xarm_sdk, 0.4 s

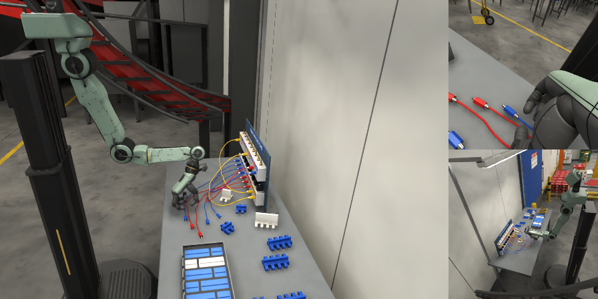R 469 -167 38, 21 -28 -94, -97 -20 -16, 13, tips 22 34 128, 23 79 130, 8 52 89, -14 48 80. Base. Camera 387 -1327 885, 19 88 -43, 98 -21 1
arm.set_servo_cartesian([469.1, -166.5, 37.8, -170.4, -18.4, -81.3])
arm.set_gripper_position(95)
arm.move_thumb(21.9, 33.7, 128.4)
arm.move_index(23.2, 79.1, 130.5)
arm.move_middle(7.8, 52.3, 89.1)
arm.move_ring(-13.6, 48.3, 79.7)
base.move(0.0, 0.0, 0.0)

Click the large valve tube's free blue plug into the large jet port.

arm.set_servo_cartesian([462.7, -166.3, 32.7, -170.8, -18.5, -82.7])
arm.set_gripper_position(97)
arm.move_thumb(21.8, 33.2, 129.1)
arm.move_index(23.4, 78.6, 130.7)
arm.move_middle(7.8, 52.4, 89.3)
arm.move_ring(-13.5, 48.2, 79.3)
